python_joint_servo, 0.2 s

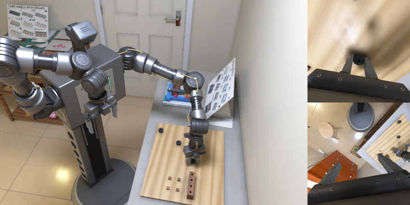R joints 162 16 -125 122 -42 52 -163, 364 -130 494, 0 0 -100, 0 100 0, 110. L joints 79 28 -107 76 -66 -4 106, 565 262 29, 0 0 -100, 54 84 0, 31. Torso joints 799. Base. Camera 1041 -512 1282, -52 52 -67, 71 70 -1
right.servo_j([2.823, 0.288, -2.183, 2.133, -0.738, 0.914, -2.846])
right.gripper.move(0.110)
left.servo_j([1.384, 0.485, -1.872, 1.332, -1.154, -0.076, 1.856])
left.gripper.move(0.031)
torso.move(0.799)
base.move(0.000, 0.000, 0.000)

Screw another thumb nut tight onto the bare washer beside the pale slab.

left.servo_j([1.395, 0.490, -1.866, 1.347, -1.167, -0.075, 1.864])
left.gripper.move(0.018)
